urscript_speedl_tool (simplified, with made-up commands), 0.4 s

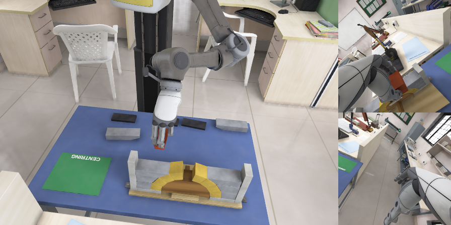R -647 304 985, 0 100 0, -39 0 -92, 104, tips 9 -10 133, 25 112 135, 7 113 135, -11 113 131. L -3 553 520, 1 100 0, 16 0 99, 42, tips 14 -21 134, 26 -79 136, 7 -79 135, -11 -46 60. Base. Camera 799, 3 66 75, 100 -4 0

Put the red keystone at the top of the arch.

right: speedl(in_tool([0.001, 0.000, 0.000, 0.00, 0.00, 0.00]), a=5)
right: rq_move(0)
right: set_thumb([0.000, 0.000, 0.000])
right: set_index([0.000, 0.000, 0.000])
right: set_middle([0.000, 0.000, 0.000])
right: set_ring([0.000, 0.000, 0.000])
left: speedl(in_tool([-0.203, -0.069, 0.070, 0.00, 0.00, -0.07]), a=5)
left: rq_move(187)
left: set_thumb([0.000, 0.002, 0.002])
left: set_index([0.000, 0.000, 0.000])
left: set_middle([0.000, 0.000, 0.000])
left: set_ring([0.000, 0.000, 0.000])
set_base([0.000, 0.000, 0.000])
